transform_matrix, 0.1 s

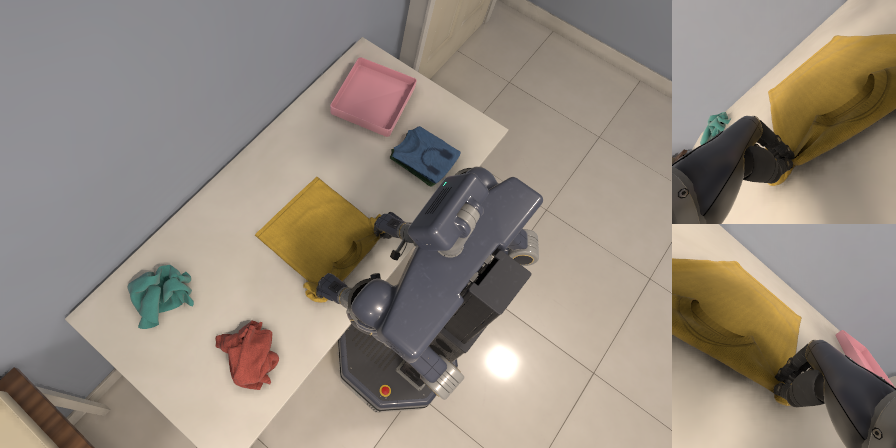R 278 -130 28, 17 0 -99, 99 -1 17, 0, tips 15 39 125, 22 52 126, 5 50 127, -12 47 121, -28 49 110. L 278 138 29, 17 0 -99, -99 0 -17, 0, tips 14 -42 124, 22 -51 126, 5 -52 126, -12 -47 122, -27 -49 110. Base. Camera -60 551 1747, 25 -32 -91, -75 -66 2
right matrix: 0.005 0.986 0.168 0.278 1.000 -0.005 -0.001 -0.130 0.000 0.168 -0.986 0.028; gripper: 0.000; thumb: 0.015 0.039 0.125; index: 0.022 0.052 0.126; middle: 0.005 0.050 0.127; ring: -0.012 0.047 0.121; little: -0.028 0.049 0.110
left matrix: 0.002 -0.985 0.171 0.278 -1.000 -0.002 0.001 0.138 0.000 -0.171 -0.985 0.029; gripper: 0.000; thumb: 0.014 -0.042 0.124; index: 0.022 -0.051 0.126; middle: 0.005 -0.052 0.126; ring: -0.012 -0.047 0.122; little: -0.027 -0.049 0.110
base: 0.000 0.000 0.000

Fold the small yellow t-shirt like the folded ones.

right matrix: -0.003 0.989 0.149 0.274 1.000 0.003 0.004 -0.130 0.004 0.149 -0.989 0.027; gripper: 0.008; thumb: 0.015 0.030 0.123; index: 0.021 0.066 0.126; middle: 0.004 0.068 0.126; ring: -0.013 0.068 0.122; little: -0.029 0.070 0.111
left matrix: 0.002 -0.988 0.154 0.276 -1.000 -0.003 -0.004 0.139 0.004 -0.154 -0.988 0.028; gripper: 0.008; thumb: 0.015 -0.029 0.124; index: 0.021 -0.064 0.126; middle: 0.004 -0.066 0.126; ring: -0.013 -0.071 0.124; little: -0.029 -0.068 0.111
